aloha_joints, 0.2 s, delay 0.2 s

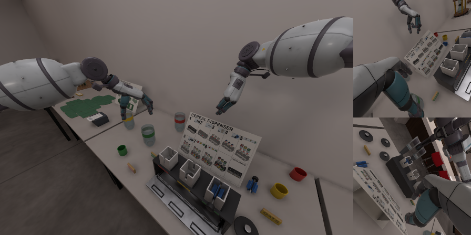R joints 137 18 -118 71 -30 82 35, 771 35 387, 26 38 -89, -97 9 -24, 29, tips 22 24 153, 22 92 155, 9 54 93. L joints 107 88 -73 117 102 -63 -13, 585 415 365, 2 2 -100, -75 66 0, 110, tips 22 7 153, 30 -123 155, 6 -123 155. Torso joints 479. Base. Camera 197 34 681, 76 33 -56, 39 -92 0
[1.867, 1.532, -1.276, 2.044, 1.772, -1.103, -0.229, 0.92, 0.022, 0.007, 0.153, 0.030, -0.123, 0.155, 0.006, -0.123, 0.155, 2.392, 0.309, -2.057, 1.234, -0.518, 1.433, 0.605, 0.25, 0.022, 0.024, 0.153, 0.022, 0.092, 0.155, 0.009, 0.054, 0.093, 0.479, 0.000, 0.000, 0.000]

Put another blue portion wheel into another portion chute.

[1.867, 1.532, -1.276, 2.045, 1.772, -1.104, -0.228, 0.92, 0.022, 0.007, 0.153, 0.030, -0.123, 0.155, 0.006, -0.123, 0.155, 2.347, 0.360, -2.058, 1.180, -0.450, 1.329, 0.758, 0.25, 0.022, 0.023, 0.153, 0.022, 0.093, 0.155, 0.009, 0.055, 0.092, 0.479, 0.000, 0.000, 0.000]
